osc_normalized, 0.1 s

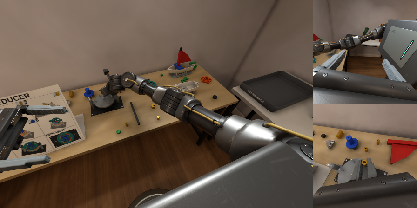R 773 62 92, 65 38 -66, 51 -86 0, 15. L 335 145 369, -17 -97 -15, -98 18 -5, 110. Base. Camera 123 -27 618, 62 -23 -75, -35 -94 0

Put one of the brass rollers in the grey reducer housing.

[0.000, 0.000, -0.024, 0.000, 0.000, 0.000, 1.00, 0.000, 0.000, 0.000, 0.000, 0.000, 0.000, -1.00, 0.000, 0.000, 0.000]
